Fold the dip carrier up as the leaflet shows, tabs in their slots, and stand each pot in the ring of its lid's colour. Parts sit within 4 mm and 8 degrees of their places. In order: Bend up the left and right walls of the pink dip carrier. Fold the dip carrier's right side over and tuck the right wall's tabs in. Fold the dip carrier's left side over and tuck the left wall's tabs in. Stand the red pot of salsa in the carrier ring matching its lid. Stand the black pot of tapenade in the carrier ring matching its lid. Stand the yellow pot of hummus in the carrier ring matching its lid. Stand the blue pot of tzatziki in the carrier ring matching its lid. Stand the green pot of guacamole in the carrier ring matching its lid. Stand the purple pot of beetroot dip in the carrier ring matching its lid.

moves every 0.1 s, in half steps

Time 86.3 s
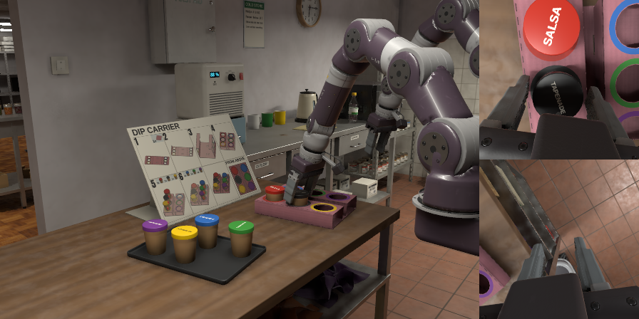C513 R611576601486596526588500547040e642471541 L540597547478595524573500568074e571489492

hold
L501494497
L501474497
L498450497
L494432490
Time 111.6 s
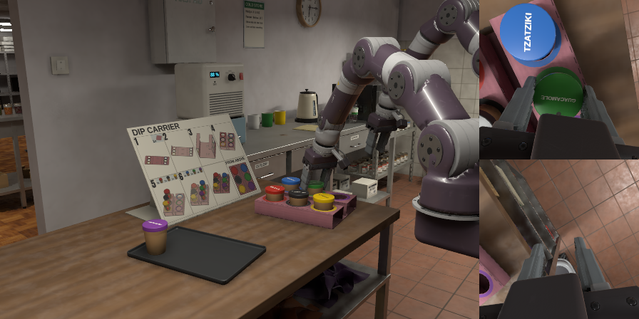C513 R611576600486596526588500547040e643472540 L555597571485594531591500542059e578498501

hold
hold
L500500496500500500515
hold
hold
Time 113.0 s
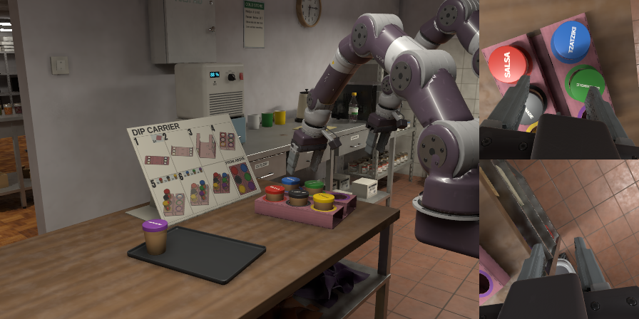C513 R611576600486596526588500547040e642472540 L542582560483594531588500548074e574486490

L413504430501484502500
L412502428498484501500
L412504428498486501500
L410504429501486502500
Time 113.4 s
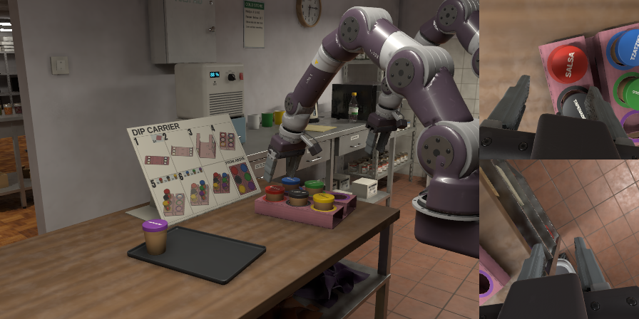C513 R611576600486596526588500547040e643472540 L524582545479593529582500558074e565484483

L411504431501484502500
L412504428498484501500
L412504428498484501500
L412504428501484502500
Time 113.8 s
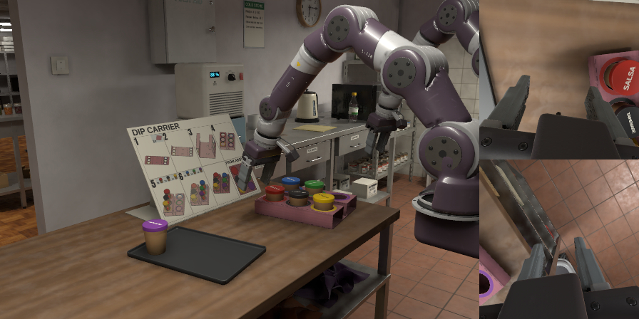C513 R611576600486596526588500547040e643472540 L505583530476593527575500566074e557484476

L412504428501484502500
L412504428499484503500
L412504428499484503500
L411504431501484502500
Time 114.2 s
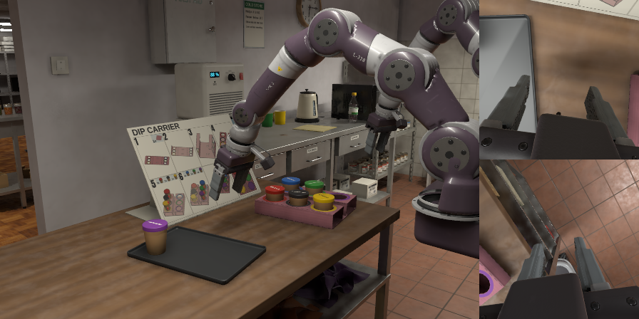C513 R611576600486596526588500547040e643472540 L486585515473593524567500574074e548487469

L413504430501484502500
L413504430499484503500
L412502428499484503500
L413502430501484502500
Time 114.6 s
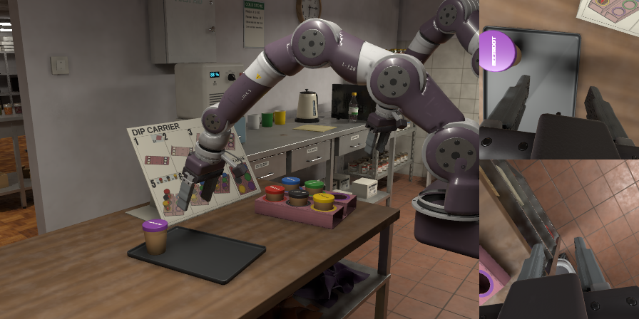C513 R611576600486596526588500547040e643472540 L468586499470593522558500582074e538492462

L416502432501486502500
L417504434499486503500
L438502450499488503500
L470500475
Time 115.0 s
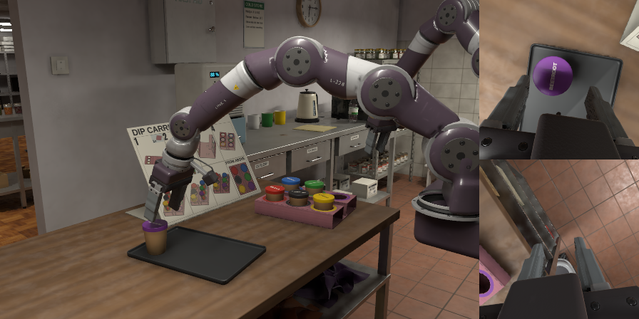C513 R611576600486596526588500547040e643472540 L452587486468593519550500587074e530500456

hold
hold
hold
L502498499500500500500
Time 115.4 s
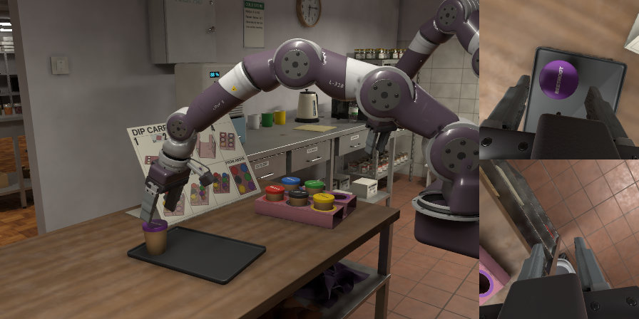C513 R611576600486596526588500547040e643472540 L451587485467592519549500587074e529501456

L500502500
L495516503
L488532507
L484542509
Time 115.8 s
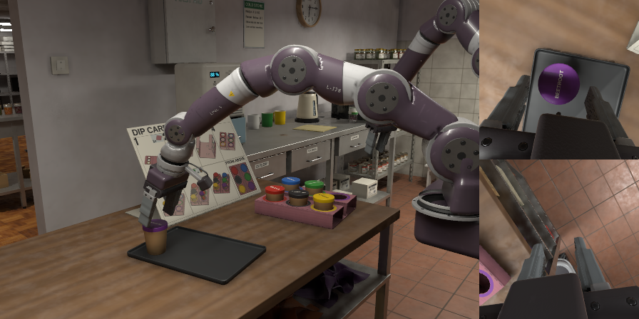C513 R611576600486596526588500547040e643472540 L449590486467593518549500587074e528504457

L486542508
L493528504
L500510500
hold
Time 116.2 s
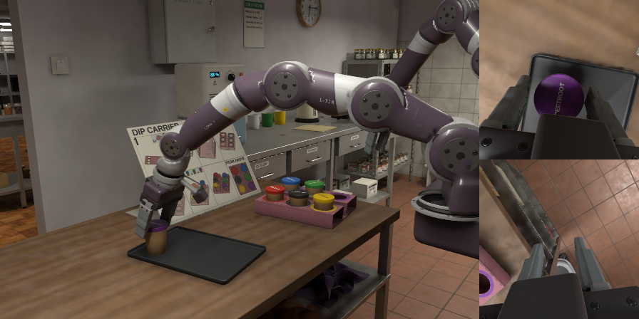C513 R611576600486596526588500547040e643472540 L447597487467593518549500587074e525510458

hold
hold
L503498501500500500481
hold
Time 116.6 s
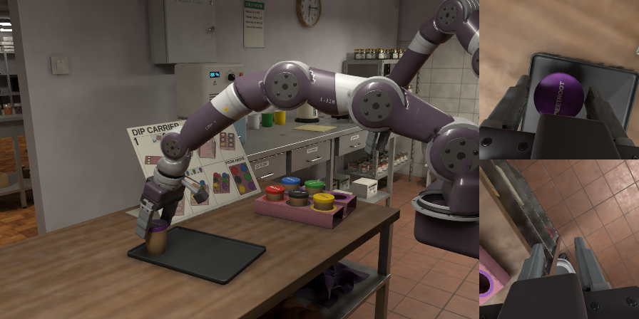C513 R611576600486596526588500547040e643472540 L447597487467593519549500587062e525510458

L502498499
hold
L502494499
L503470498500500500494
L508444502
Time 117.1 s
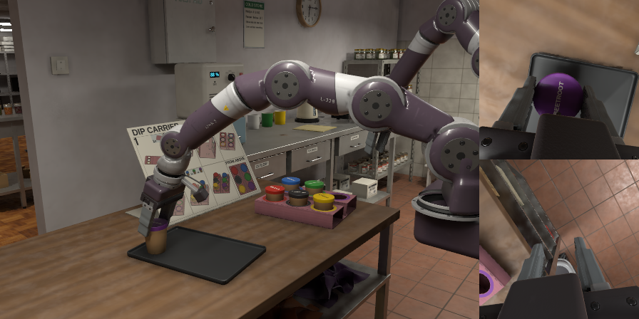C513 R611576600486596526588500547040e643472540 L447595487467593518549500587059e526509458

L535432517500504500500
L564436533500510500500
L588454547500514500500
L600474552499516498500
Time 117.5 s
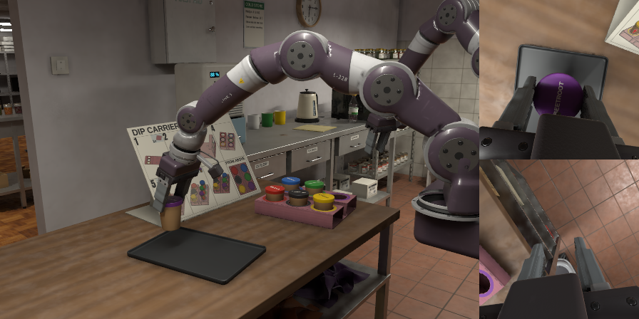C513 R611576600486596526588500547040e643472540 L458583494467592521554501584059e534495460

L604486554499516498500
L604488554501516497500
L604490554501516497500
L602490555502516499500
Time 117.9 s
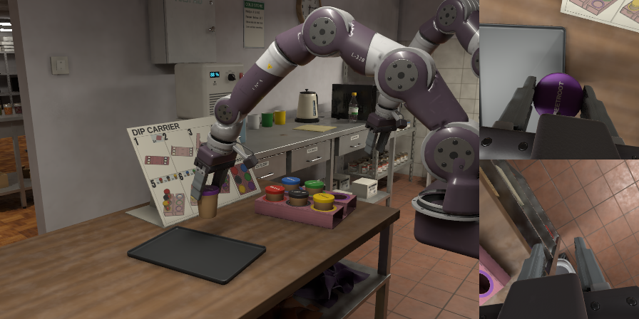C513 R611576600486596526588500547040e643472540 L480580506470592524564501577059e546485464

L604490554500516500500
Re498504501 L604490554499516498500e548470524
L604488554501516497500
L602488555501516497500
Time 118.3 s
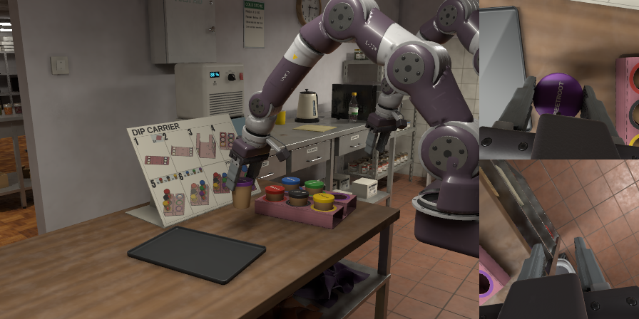C513 R611576600486596526588500547040e643473540 L501578519473592527572501570059e557479469

L604490554499518498500
L604490554500518500500
L602490555502516499500
L602490555502516499500
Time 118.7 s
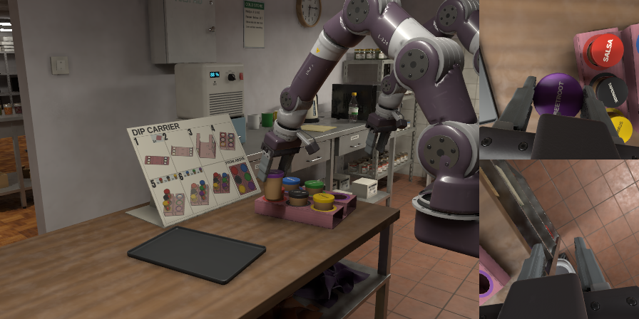C513 R611576600486596526588500547040e643473540 L522577531476593530580501560059e567476473

L604490554501516497500
L603490553501516497500
L602490555502516499500
L604490554502516499500
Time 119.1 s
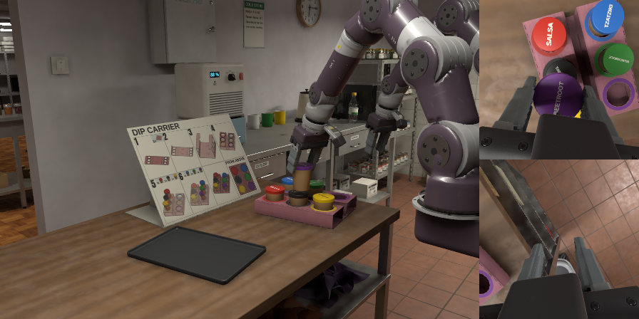C513 R611576600486596526588500547040e643473540 L544575544480593532586501551059e577475477

L603490553500516500500
L603492553500518500500
L600504552501516497500
L589520549501514497500
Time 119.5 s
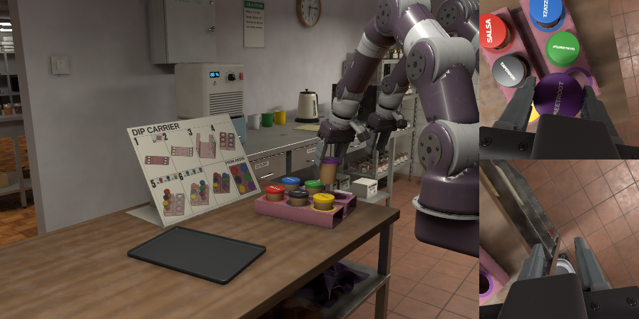C513 R611576600486596526588500547040e643473540 L565574556484593534591501541059e586477483

L555542529502510499500
L522552511
L506534499
L501510497
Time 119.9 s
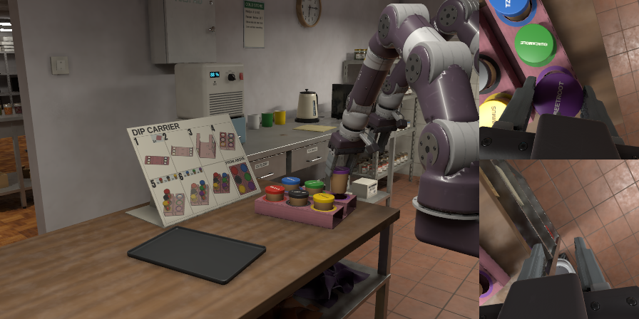C513 R611576601486596526588500547040e643473540 L572583560486593535593500537059e588482489

hold
hold
L501516497
L499536498
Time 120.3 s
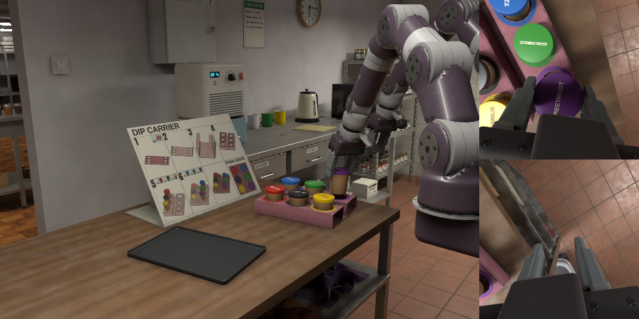C513 R611576600486596526588500547040e643473540 L572585560486593535593500537059e588483490

L499548498
L499546498
L500540496
L501528497
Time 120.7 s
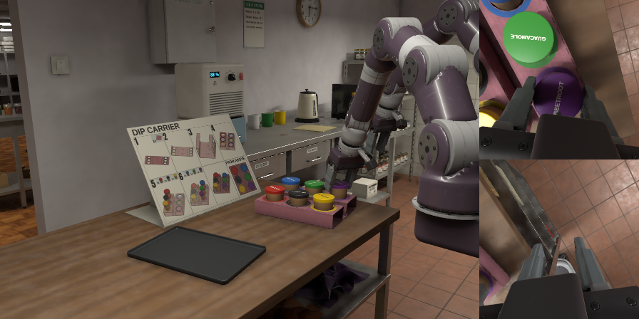C513 R611576601486596526588500547040e643473540 L572595561486593535593500537059e587489494

L501514497
L501502497
L500500496
hold
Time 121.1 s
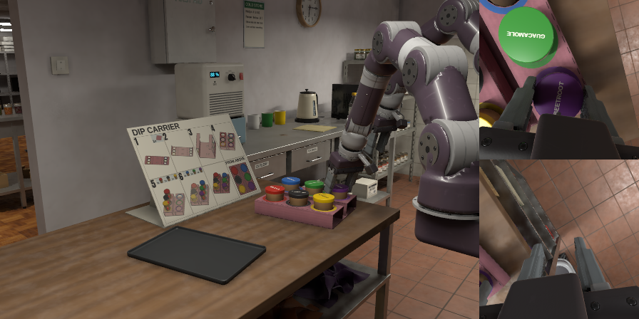C513 R611576600486596526588500547040e643473540 L572597560486592535593500537059e587490495

L500500496500500500515
hold
hold
hold
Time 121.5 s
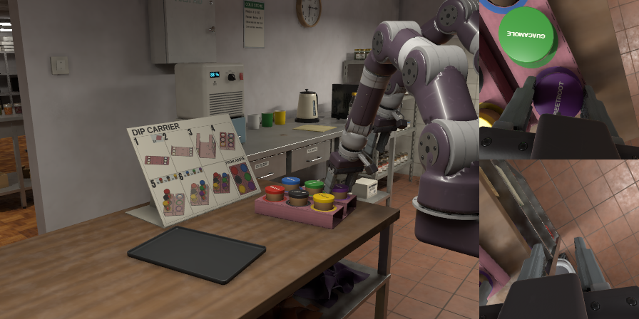C513 R611576601486596526588500547040e643473540 L572597560486592535593500537059e587490495

hold
hold
L502494499
L501472497
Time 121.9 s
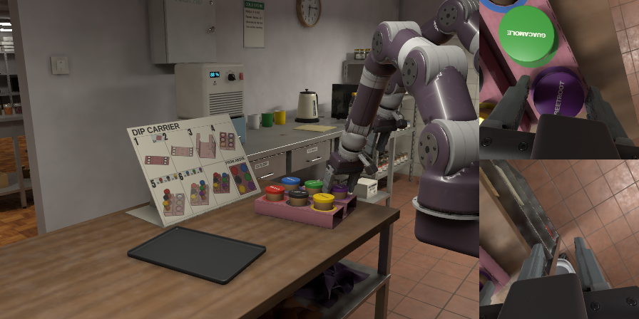C513 R611576601486596526588500547040e643473540 L572597560486593535593500537074e587490495

L500446496
L501426490500498500500
L503418477500496500500
L507422450497492499500
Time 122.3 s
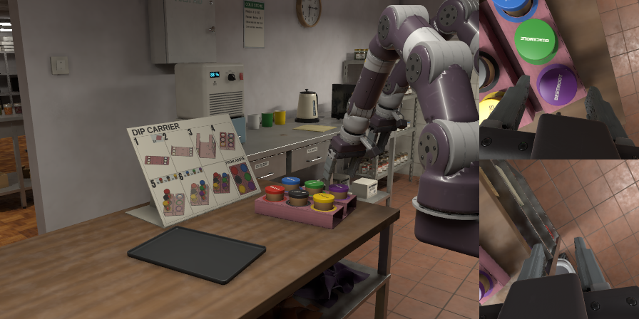C513 R611576601486596526588500547040e643473540 L572583558485592535592500538074e589481487

L511432425497488499500
L514440410497484499500
L513446408496484497500
L512456418496486497500
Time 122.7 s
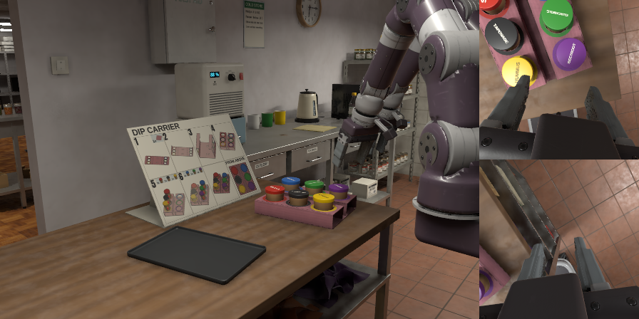C513 R611576600486596526588500547040e643473540 L575570541483593533588500547074e592469470

L510466435497488499500
L505480463497492499500
L501494486
hold
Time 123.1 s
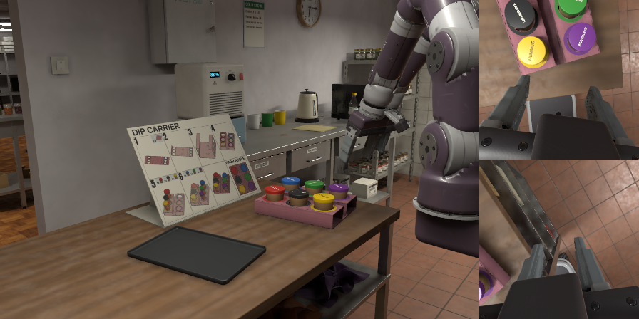C513 R611576600486596526588500547040e642473540 L577565533481593531585500552074e593465462

hold
hold
hold
hold
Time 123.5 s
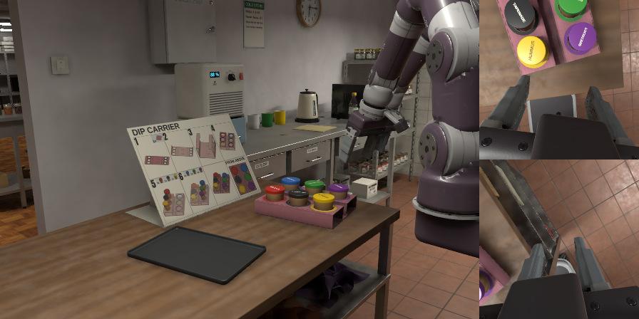C513 R611576600486596526588500547040e643473540 L577565533481594530585500552074e593466462

hold
hold
hold
hold
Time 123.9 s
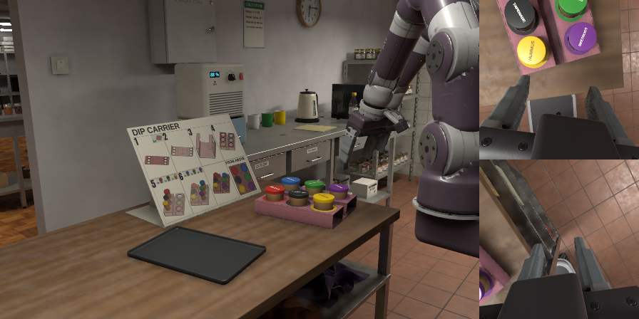C513 R611576601486596526588500547040e642473540 L577565533481594530585500552074e593466463

hold
hold
hold
hold
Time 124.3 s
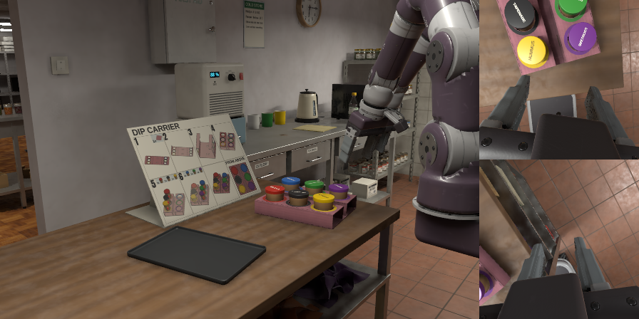C513 R611576600486596526588500547040e643473540 L577565533481594530585500552074e593466462

done
